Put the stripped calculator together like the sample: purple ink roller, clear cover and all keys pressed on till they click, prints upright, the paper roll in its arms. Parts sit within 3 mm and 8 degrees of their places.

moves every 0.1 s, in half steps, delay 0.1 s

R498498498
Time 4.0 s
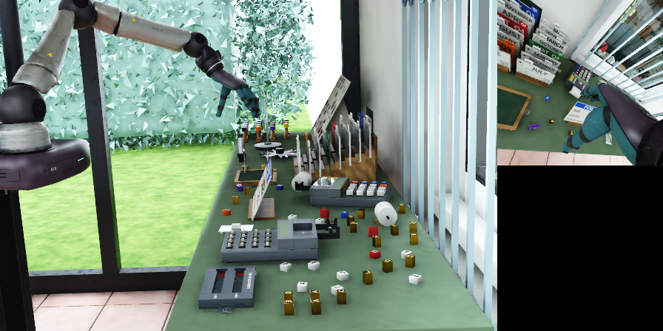C512 R489565740500600500595500469096t515488623i521606624m504606625r487607622l472604602e382485715

B504500501
B515501503
B531501505
B545502508
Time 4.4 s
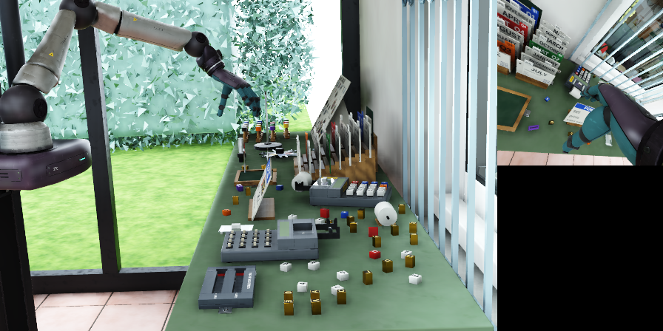C512 R491564740500600500595500470096t515488623i521606624m504606625r487607622l472604602e384485714

B556503509
B562504511
B563503511
B559503510
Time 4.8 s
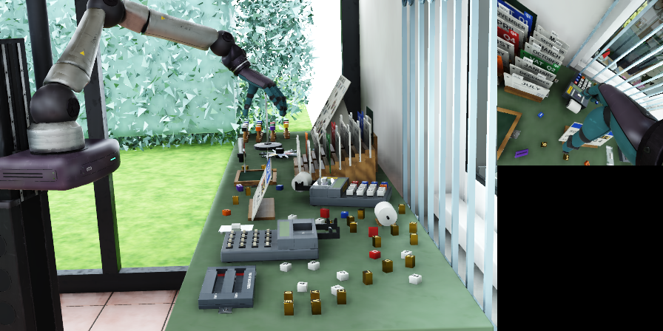C512 R515565738500600500596500473096t515488623i521606624m504606625r487607622l472604602e409485709

B550502508
B539502507
B525501505
hold
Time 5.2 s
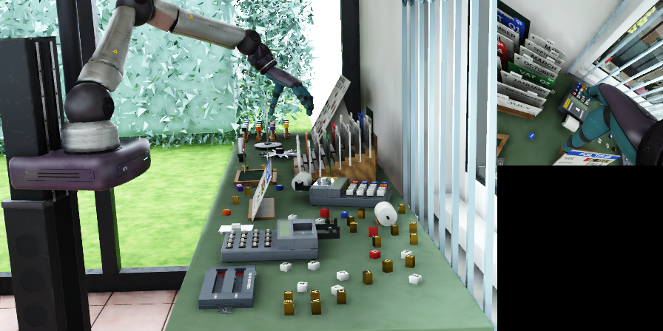C512 R529565737500600500597500475096t515488623i521606624m504606625r487607622l472604602e423485706

hold
hold
hold
hold
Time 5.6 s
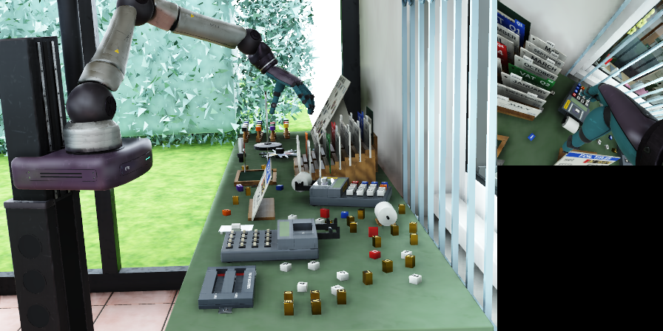C512 R529564737500600500597500475096t515488623i521606624m504606625r487607622l472604602e425485706

hold
hold
hold
hold
Ri499500500m500491500r500498500
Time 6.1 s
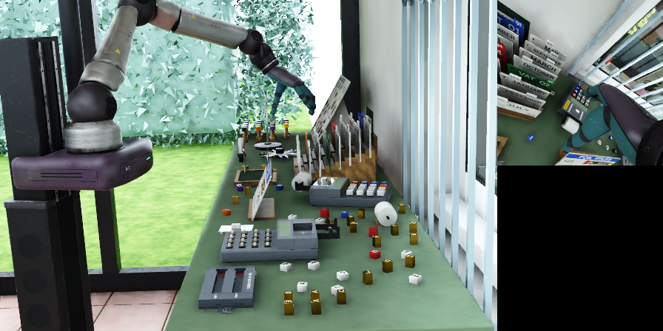C512 R530565737500600500597500475096t515488623i521606624m504606625r487607622l472604602e425485706

Ri497500500m500470494r500475500l501490505
Ri495500500m501447474r501445484l504460505
Ri495500500m502449453r502441459l507438483
Rm502470457r502462446l506448457
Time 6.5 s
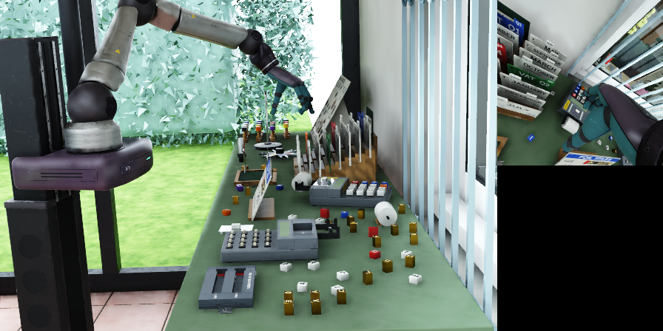C512 R530565737500600500597500475080t515488623i517605624m505562610r488565615l474577610e425485706

Rr501487462l503475456
Rr501498484l500497473
Rr501500496l500500493
Rm500500499l501500498
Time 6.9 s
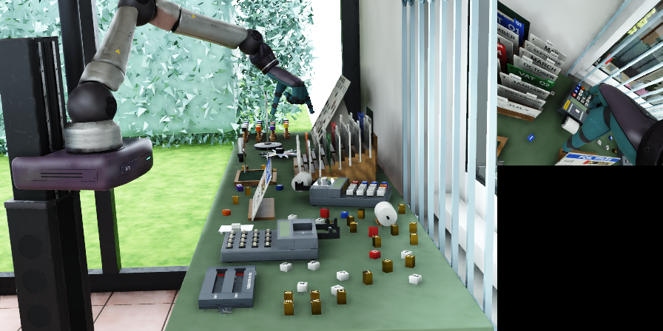C512 R530565737500600500597500475072t515488623i515605624m506544575r490540568l478538562e425485706

Rl501500498
Rl501500498
hold
Rl500501499
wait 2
R494490500500494500500t500503501i500494501
R486484502500484500500t500512502i500483502
R474492507500466500500t500511501i500483501
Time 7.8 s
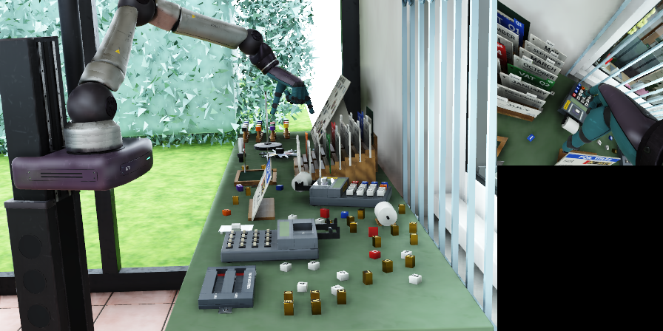C512 R530564737500600500597500476068t515489623i515601625m506544574r490540566l479539560e425484705

R460508511500446500500t500512500i500487500
R448530517500430500500t500509500i500496500
R442546519500422500500t500511500i500495500
R438560521502416500500t500507500i500490500r500500499
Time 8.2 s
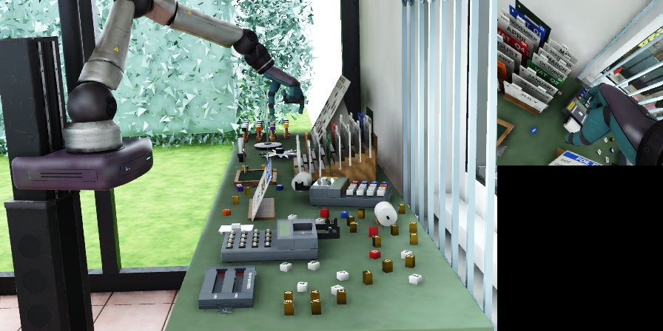C512 R525565738500600499600500498047t515503624i515586625m506544574r490540566l479539560e424479700

R438568521502416500500t501527497i502470495m500500497r500500497l500500498
R438574521502414500500t500504500i500495500m500499500r499500500l500499500
R438576521502414500500t500497500i500509501m500500501l500500501
R438578521502414500500i499517502r500500501l500500501
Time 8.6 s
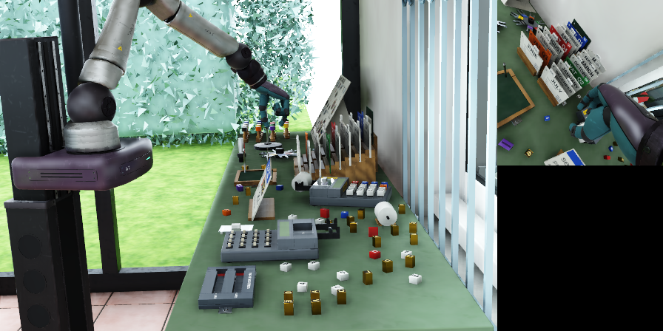C512 R516575742499600499591501542017t516522624i516565623m506544573r490540565l479539558e431473688

R438578523502414500500
R438580523502414500500
R438580523502414500500
R438580523504414500500
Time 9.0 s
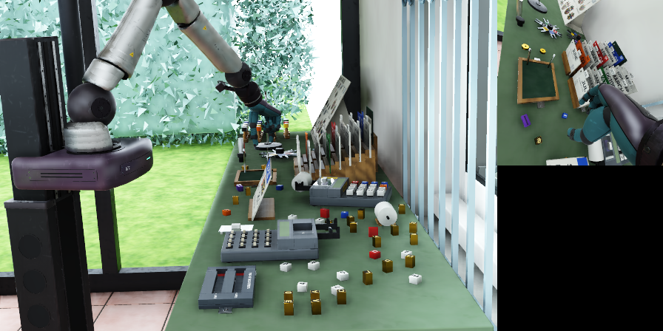C512 R506588745500600498563502578037t515511624i515582625m506544575r490540566l479539560e449475674

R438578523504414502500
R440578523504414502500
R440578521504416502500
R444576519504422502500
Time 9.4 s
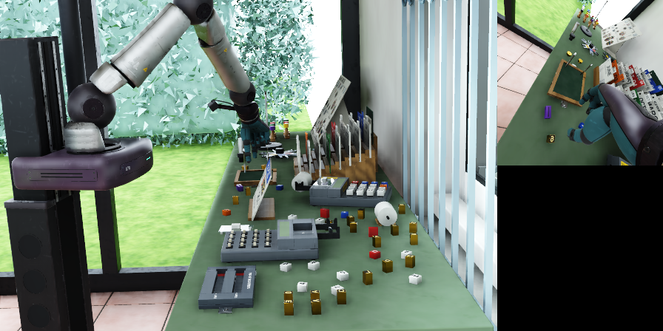C512 R496603749500600499516501599037t515511624i515582625m506544575r490540566l479539560e473494660

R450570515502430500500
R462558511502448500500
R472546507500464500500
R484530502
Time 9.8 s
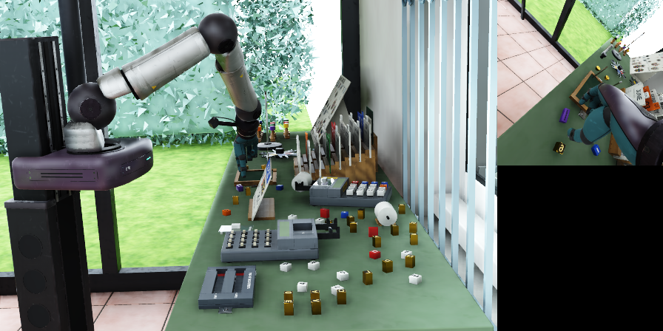C512 R489612752500600500483500598037t515511624i515582625m506544575r490540566l479539560e482506657

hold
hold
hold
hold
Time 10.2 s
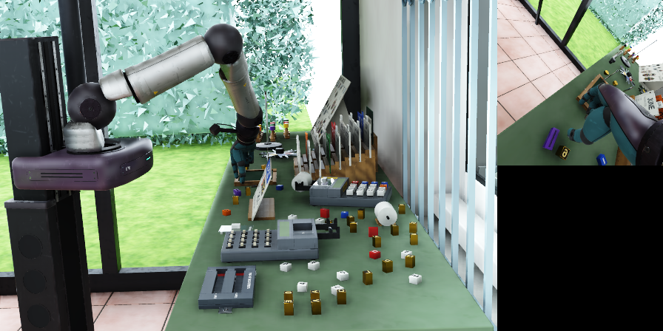C512 R487616752500600500474500597037t515511624i515582625m506544575r490540566l479539560e484511657

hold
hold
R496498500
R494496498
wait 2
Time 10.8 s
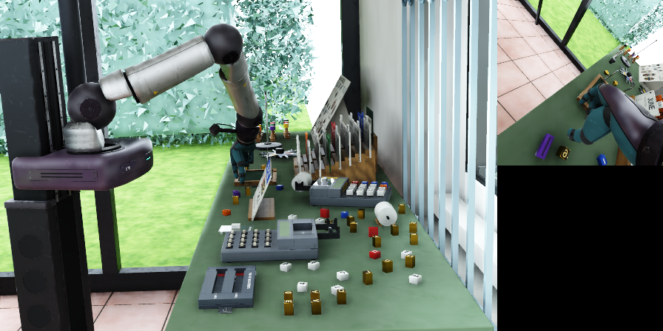C512 R487616752500600500475500597037t515511624i515582625m506544575r490540566l479539560e484511657

R498498498
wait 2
R496488494
R496478484500498500500
R493474456
R487478426500496500500
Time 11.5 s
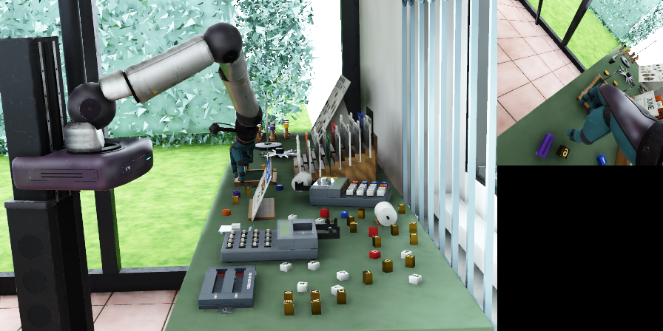C512 R487615752500600500475500597037t515511624i515582625m506544575r490540566l479539560e483510656

R486490408
R486504406502496500500
R489516428
R493522454
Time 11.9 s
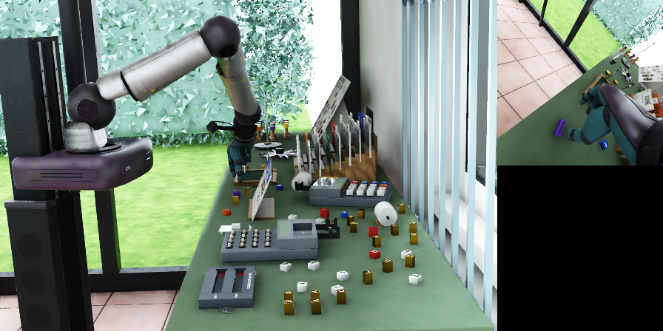C512 R485613738500600500473500596037t515511624i515582625m506544575r490540566l479539560e483507643

R494518478
hold
hold
hold
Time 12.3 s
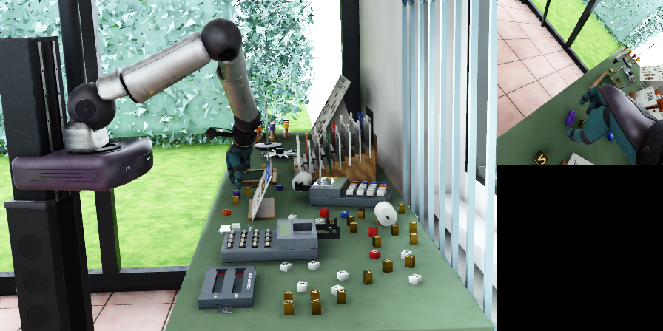C512 R485616734500600500472500596037t515511624i515582625m506544575r490540566l479539560e483509641

hold
R498514500500502500500t500506500i500495500
R498528500
R496536500i500495500
R498534500500502500500t500504500i500495500
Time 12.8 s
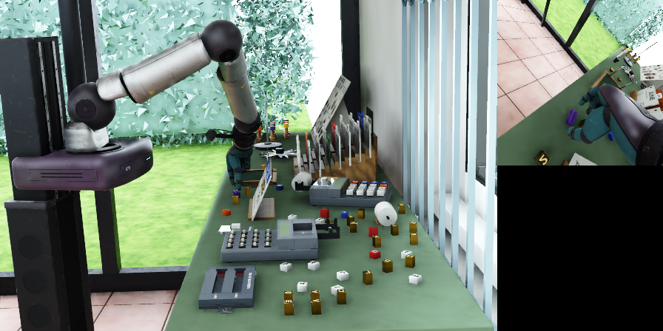C512 R485618734500600500473500596031t515515624i515579625m506544575r490540566l479539560e484510641

R496522498t500503500i500495500
Rt500504500i500495500
R498504498t500504500i500495500
Rt500504500i500495500
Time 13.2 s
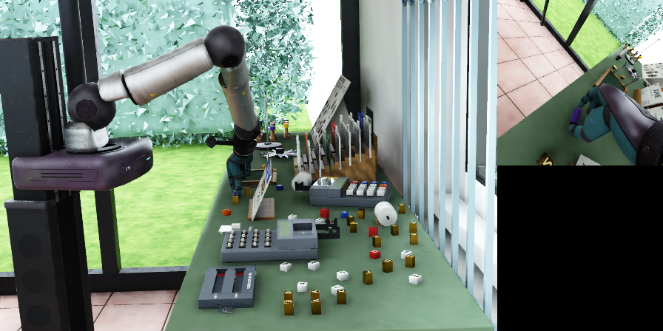C512 R484622734500600500473500596024t515519624i515573625m506544575r490540566l479539560e485513642

Rt500504500i500495500
Rt500504500i500495500
Rt500501500i500499500
Rt500505499i500495499m500500499
Rt500509498i501491498m500500497r500500497l501500497
Rt500512497i501488497
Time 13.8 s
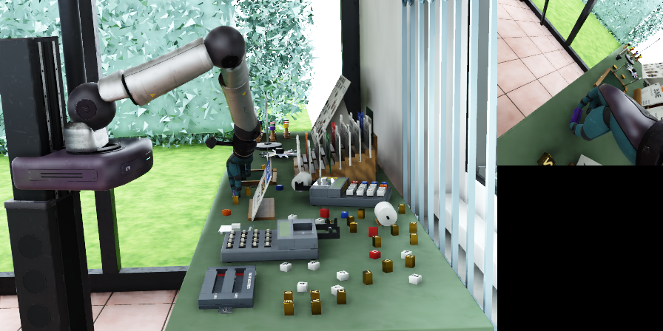C512 R485623734500600500473500596018t515523624i515568626m506544573r490540565l479539559e485513643

R498496498m500500497r500500497
R498482496t501512498i502487497m500500497r500500497l501500497
R496464488i502487497m500500497
R491440460500502500500m500500497r500500497
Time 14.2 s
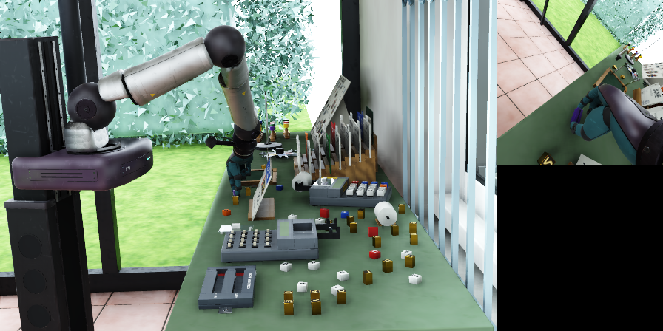C512 R485621734500600500473500596017t515524624i516568626m506544570r491540561l479539555e485511642

R483422426500504500500i501488497m500500497r500500497l500500498
R476424386500508500500
R475434355500508500500m500500497r499501497l500501498
R479450338498510500500
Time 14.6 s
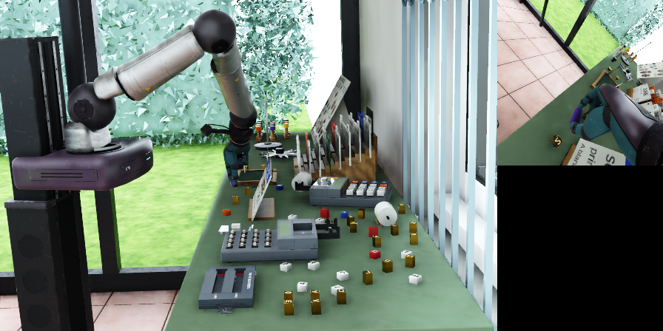C512 R482610720500600500477500597017t515523625i515567625m506544566r490540558l479539553e478501627

R485462330498510500500t501513497m500500497l500501499
R493470328498510500500
R501476326500510500500m500501498r500501499l500501499
R511478326500510500500
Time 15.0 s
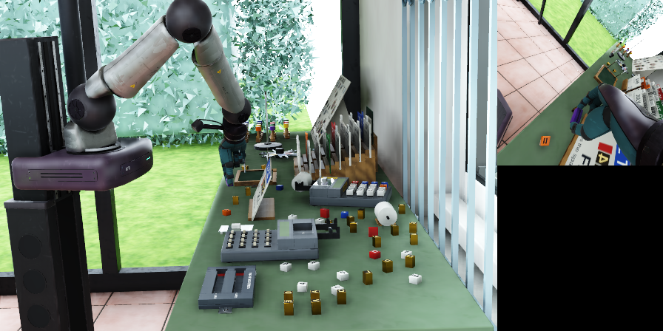C512 R481605697500600500481500598017t515524625i515568625m506544564r490541557l479540552e468496610

R519482326500512500500
R529484327500512502500t501512497r500502499l500501500
R539486329500512502500
R551488331498512500500
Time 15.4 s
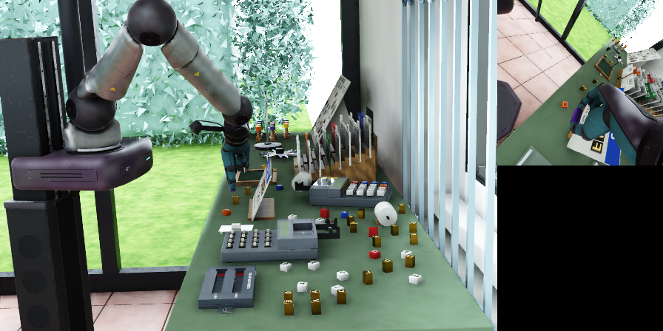C512 R485602667500600501488499599017t515524624i515567625m506545563r490543556l478542551e448497585

R561490335498512500500
R569494339498512500500
R579494344500512500500
R587498350500510500500
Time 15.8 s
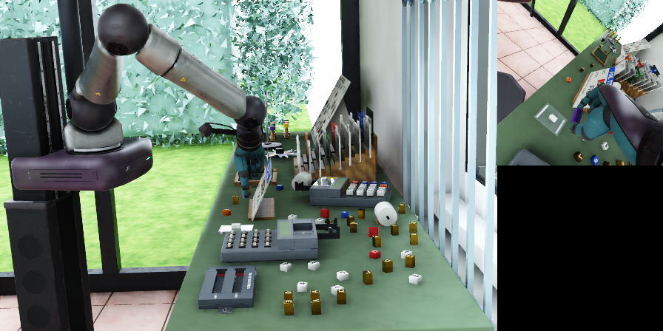C512 R494601645500600500494500600018t515524624i515567625m506545563r490543556l478542551e439500577

R595500354498510500500
R603504360498510500500
R607510366498510500500
R604520380498510500500
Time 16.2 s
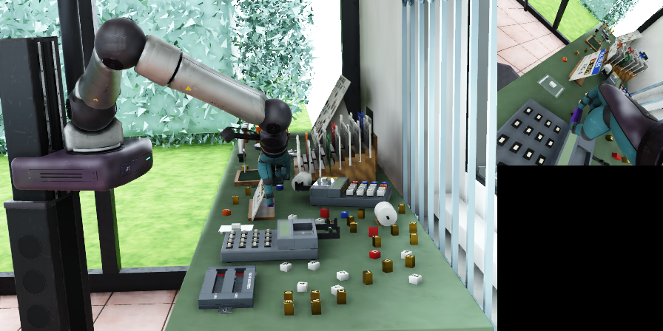C512 R509601622500600500499500600018t515524624i515567625m506545563r490543556l478542551e438507573

R594528400498508500500
R569534429498506500500
R543534459
R520526480
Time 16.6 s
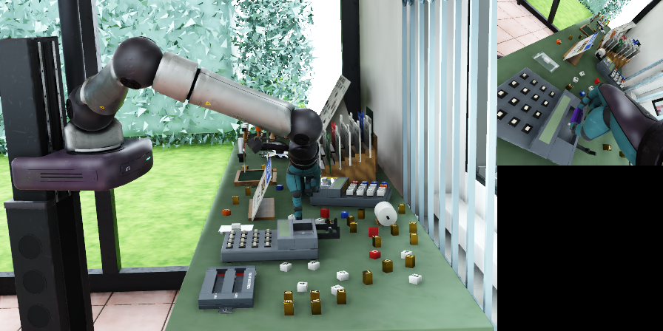C512 R524606606500600500504500600018t515524624i515567625m506545563r490543556l478542551e447518573

hold
hold
hold
hold
hold
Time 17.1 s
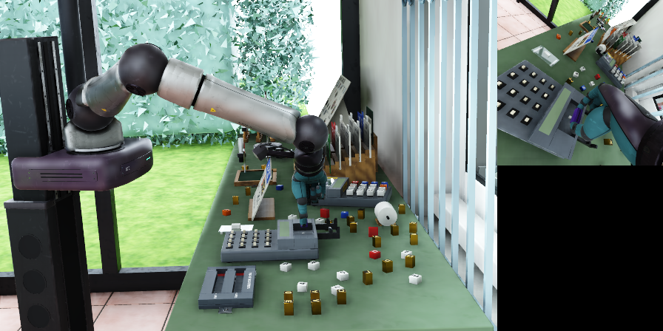C512 R525608605500600500504500600018t515524624i515567625m506545563r490543556l478542551e448519573

hold
R498498504
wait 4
R496504502500502500500t501517496i502484495
R494510502500504500500t501518496i503483495
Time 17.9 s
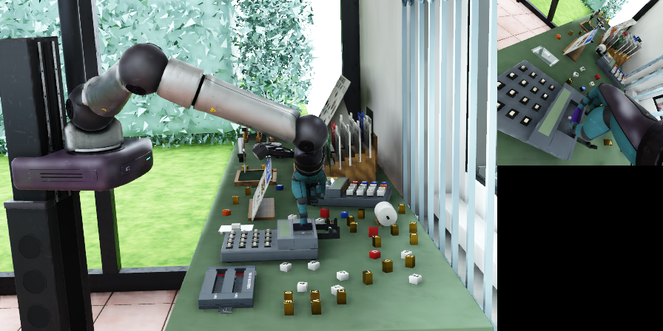C512 R525608605500600500504500600017t515524624i515567625m506545563r490543556l478542551e448519573

R494518502i503482495
R494522502
R496522502
R498520502
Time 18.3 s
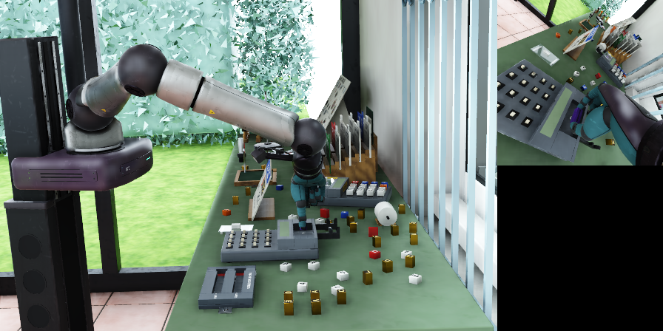C512 R525610605500600500506500600017t515524624i515567625m506545563r490543556l478542551e448520573

R498518502
R498518500
R498516500
R498514500
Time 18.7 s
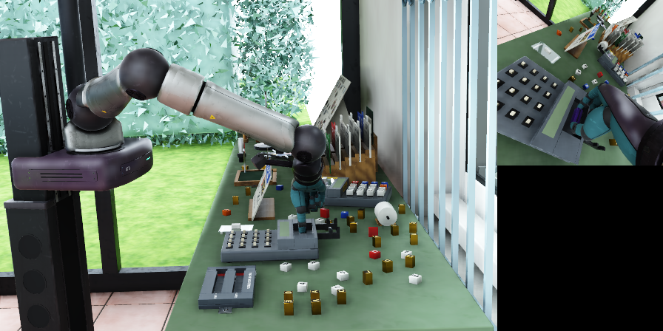C512 R525613606500600500506500600017t515524624i515567625m506545563r490543556l478542551e448522573

hold
hold
R498508502500500500500
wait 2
R498502500t502514497i502487497
